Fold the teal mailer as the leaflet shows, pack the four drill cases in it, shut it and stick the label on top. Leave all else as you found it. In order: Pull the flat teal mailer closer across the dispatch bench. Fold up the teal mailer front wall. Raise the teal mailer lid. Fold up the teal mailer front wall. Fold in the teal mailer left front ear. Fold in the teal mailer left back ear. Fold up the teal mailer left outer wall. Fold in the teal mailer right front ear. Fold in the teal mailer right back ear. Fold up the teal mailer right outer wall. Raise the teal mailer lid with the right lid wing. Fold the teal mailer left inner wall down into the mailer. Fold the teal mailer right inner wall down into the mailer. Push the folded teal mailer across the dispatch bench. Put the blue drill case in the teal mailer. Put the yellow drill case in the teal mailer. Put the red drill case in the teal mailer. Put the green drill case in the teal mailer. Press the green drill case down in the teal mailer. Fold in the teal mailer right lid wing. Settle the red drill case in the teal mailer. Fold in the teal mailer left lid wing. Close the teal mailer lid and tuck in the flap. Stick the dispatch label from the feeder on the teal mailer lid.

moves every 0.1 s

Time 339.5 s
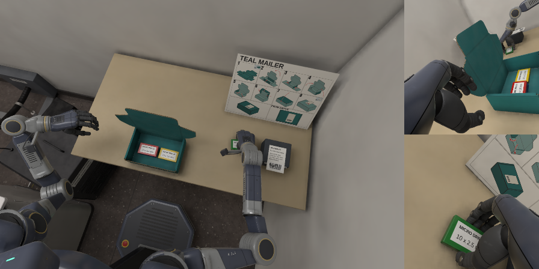C571 R545754327500600502505498600049t515510625i521574626m504574626r488574622l473575609e545696222 L389710327552585500420549467036t515479624i521428625m504428625r487427622l473425609e355730267

Rt500509499i500498499m500501499r500498499
Rt501516499i500495499m500499499r500498499l500498500
Rt501517498i500494499m500497499r500499500
R499501499t500517498i500492499m500496499l500498500
R499495500t500517498m500495499l500498500e502495500
R500485500
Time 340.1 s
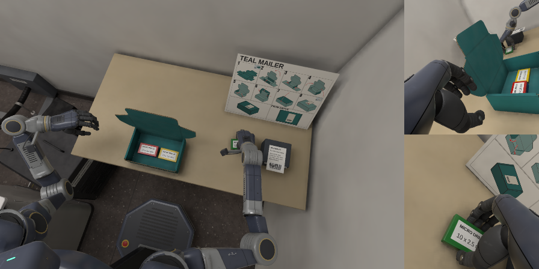C571 R545753327500600502504498600048t515512624i521575626m504575625r488575622l473571609e546695222 L389710327552585500420549467036t515479624i521428625m504428625r487427622l473425609e355730267

R500471499r500498499
R499462498
R499457498e507480501
R499459499e507478502
R499474500
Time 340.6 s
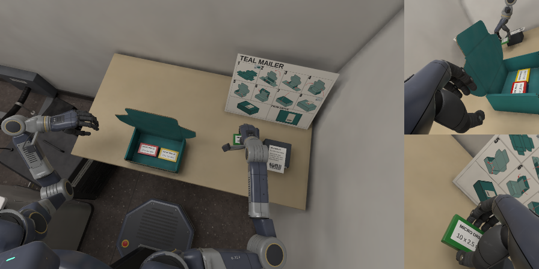C571 R545733327501600503505497600047t515512624i521575626m504575625r488575621l473571609e549686221 L389710327552585500420549467036t515479624i521428625m504428625r487427622l473425609e355730267

hold
hold
R500499499
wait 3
R500499499
hold
hold
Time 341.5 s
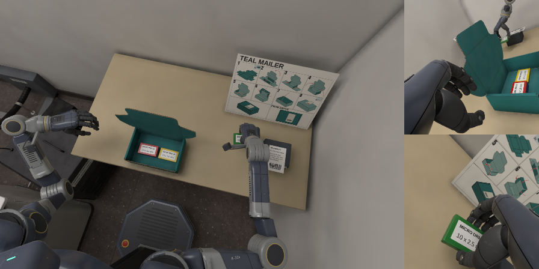C571 R545732327500600503505497600047t515512624i521575626m504575625r488575621l473571609e549685222 L389710327552585500420549467036t515479624i521428625m504428625r487427622l473425609e355730267

R496495477500501500500
R491491456500502500500e503500459
R480491454500503500500e501500460
R468492461500503500500e499500469
R458494471500502500500
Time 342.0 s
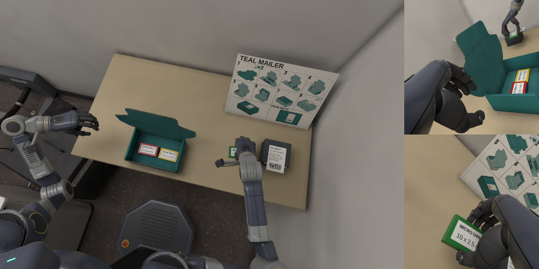C571 R537729309501600503509497600047t515512624i521575626m504575625r488575621l473571609e550685205 L389710327552585500420549467036t515479624i521428625m504428625r487427622l473425609e355730267

R453496479499502501500
R450497485499503501500
R449497487499503500500
R449497490500502500500e500503522
R449497492500502500500e500503530
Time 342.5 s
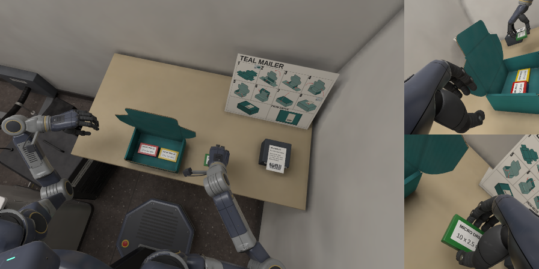C571 R510727301501600503514497599047t515512624i521575626m504575625r488575621l473571609e549688208 L389710327552585500420549467036t515479624i521428625m504428625r487427622l473425609e355730267

R448498495499503500500e498506541
R448499498e493507550
R449500504500502500500e489507555
R451501509500503500500e481507560
R452502515500503500500e474506561
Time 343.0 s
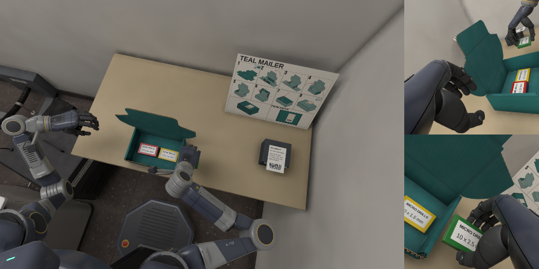C571 R482727302501600503519497598047t515512624i521575626m504575625r488575621l473571609e543692236 L389710327552585500419549467036t515479624i521428625m504428625r487427622l473425609e355730267

R454505519500502501500e470505555
R461513520500502500500e470507543
R468521518t499516498i499491498r500499500e473509530
R477530513e480512515
R486534508e487514504
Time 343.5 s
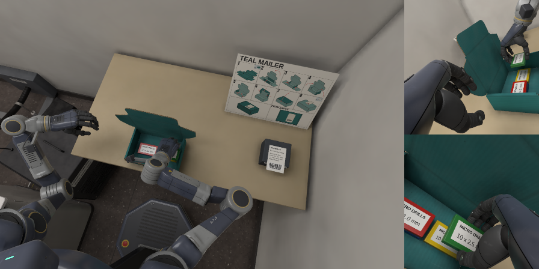C571 R462735312501600502522498598047t515512624i521574625m504575625r488575621l473571609e528696257 L389710327552585500420549467036t515479624i521428625m504428625r487427622l473425609e355729267

R493530504e493513499
R498523501e497509497
R500518500e499507496
R500515499t501512499i500493499m500496499e499507495
R500510498t500504500i500498500m500499500r500499500e499504497
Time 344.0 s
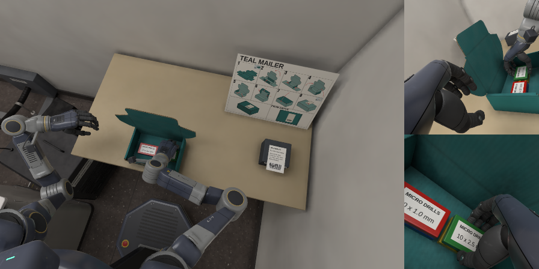C571 R459750314501600502521498598047t514512624i521574625m504575625r488576622l473571609e526702255 L389710327552585500420549467036t515479624i521428625m504428625r487427622l473425609e355730267

R501503499t500499500i500501500m500501500r500501500l500501500
R501501499500501500500t500498500i500502500m500502500r500503500l500503500
Rt500497500i500503500m500503500r500504500l500504500
Rt500496500i500504500m500504500r500505500l500505500
Rt500492500i500511500m500511500r500511500l500516500
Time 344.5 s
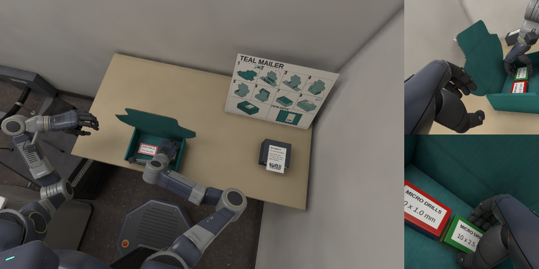C571 R459751314501600502522497597055t514508624i521578625m504579625r487580622l473575609e526702255 L389710327552585500420549467036t515479624i521428625m504428625r487427622l473425609e355730267

Rt500496500i500510500r500509500l500513500
Rt501499500
Rl500502499
hold
hold
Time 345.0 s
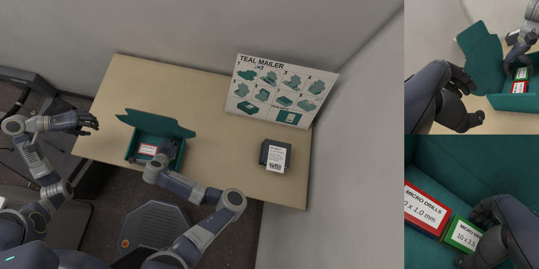C571 R459751314501600502522497597068t515505624i521588625m504588625r487589622l473587610e526702255 L389710327552585500420549467036t515479624i521428625m504428625r487427622l473425609e355730267

R500477498 L508503491501503507500t500504500i500496500m500496500r500496500l500496500e494499499
R501455496500499501500 L515507483502507514500i500495500m500495500l500495500e487497497
R505451494502497503500l499504499 L517508480502508517500t500507500i500493500m500493500r500493500l500493500e484495498
R511457492505495505500 L517508479502508517500t500504500i500497500m500497500r500497500l500497500e484493500
R519469489507493508500 L518508479503508516500t500507500i500494500m500494500r500493500l500495500e483492502
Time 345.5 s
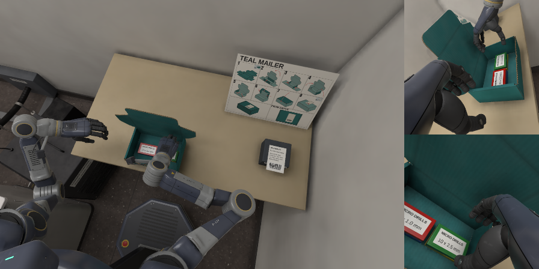C571 R462731312496600506518495598068t515505624i521588625m504588625r487589622l473589609e531696254 L395714320530595498407529478049t515485624i521421625m504421625r487421622l473419609e349728266

R524482488509491510500 L520509479503509516500t500503500i500497500m500497500r500497500l500497500e483490504
R525488487509490511500 L525511478502508516500t500507500i500493500m500492500r500493500l500494500e484488508
R524488487509490511500 L530513479502507515500t500503500i500497500m500497500r500497500l500497500e488487512
R524488488510490511500 L538516482501506511500t500505500i500495500m500495500r500495500l500496499e501492514
R524487490510490511500t500501500 L546517485500503506500e514499513
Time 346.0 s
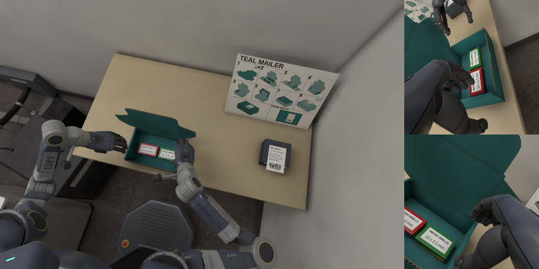C571 R475722306472593522501477597068t515505624i521588625m504588625r487589622l472591609e545697219 L412722308501600499400501493064t515493624i521413625m504413625r487413622l473411609e343722271

R524487492510489512500 L550516489500501502500
R523487494509489512500 L549514492
R521488497508492510500 L543511493
R518489500507494508500e503480480 L537507495501500499500
R517490502507494508500e495505484 L534507498
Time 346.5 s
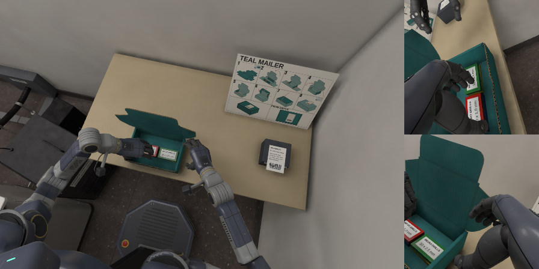C571 R486716304451582529491462592068t515505624i521588625m504588625r487589622l472591609e549683196 L436729304499600500400499494067t515494624i521412625m504412625r487412622l473410609e354723278

R518487505508492509500e487532488 L531516502
R518485508510490510500e480551497 L527527507
R516484512511490511500 L517533512
R515485515510490511500 L507535515
R513486517510489511500 L501531511
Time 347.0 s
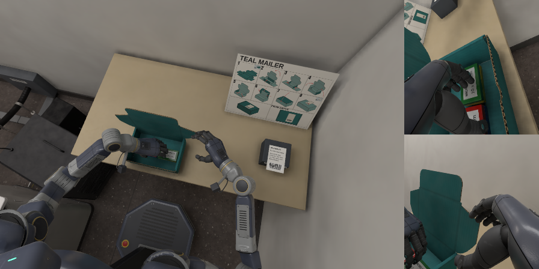C571 R496707311431564532485443581068t515505624i521588625m504588625r487589622l472591609e540704197 L447745310500600500400499494067t515494624i521412625m504412625r487412622l473410609e360725278

R512486519510489511500 L499522504
R511486520510490511500 L498511500
R510487520510490511500e497505537
R506488522509490511500
R499488523508491510500e491505540 Lm500499501
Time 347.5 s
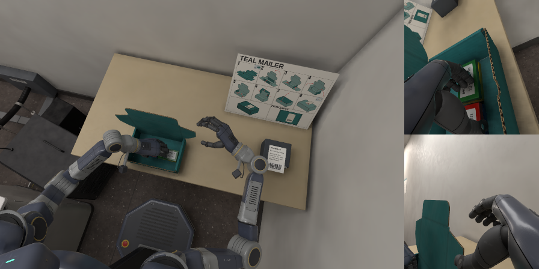C571 R500699322413542527484426565068t515505624i521588625m504588625r487589622l472591609e537711218 L447748310502600501400502494067t515494624i521412625m504412624r487412622l473410609e359727275

R481493518506495506500e486511529
R465498513502498503500e487511514
R458499509500500501500e490509508 Li499500501m499498502
R458499508e492507507
R459499509e492506509
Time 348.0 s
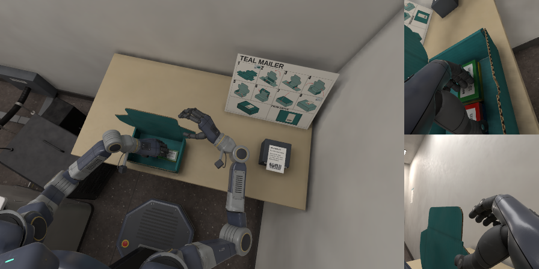C571 R481697329411537525485423562068t515506624i521588625m504588625r487589622l472591609e531716227 L447748310503600501400503494067t515494624i521412626m504412625r487412622l473410609e359727274

R461500508e492505510
R476500505
hold
hold
hold
